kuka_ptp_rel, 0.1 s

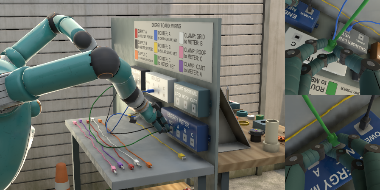R joints 122 63 -112 107 47 -38 33, 642 -133 77, 69 22 -69, 20 86 47, 0, tips 0 -10 144, 12 15 147, -12 -5 143. L joints 145 54 -97 117 79 -75 29, 524 45 245, 67 1 -74, -30 92 -26, 0, tips 0 9 145, 12 -15 147, -12 3 142. Torso joints 424. Base. Camera 27 -1535 510, 34 92 -19, 94 -35 -1

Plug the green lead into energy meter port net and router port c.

R: PTP_REL {A1 -0.62, A2 -0.16, A3 0.34, A4 -0.35, A5 -0.06, A6 0.05, A7 -0.21}
R: GRIP(0.1)
R: SET_thumb({thumb_x 0.0, thumb_y 3.6, thumb_z -2.7})
R: SET_index({index_x 0.0, index_y -3.0, index_z -2.0})
R: SET_middle({middle_x 0.0, middle_y -2.6, middle_z -1.8})
L: PTP_REL {A1 0.09, A2 -0.16, A3 -0.49, A4 0.00, A5 -0.01, A6 0.40, A7 0.19}
SET_torso({t1 1.0})
